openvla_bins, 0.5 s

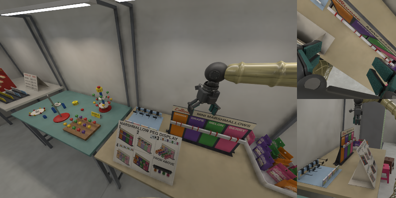R 295 77 559, 0 84 55, 100 0 0, 112. Base. Camera 761, 0 -84 -55

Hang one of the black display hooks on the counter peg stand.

129 128 128 128 128 128 255 135 128 129
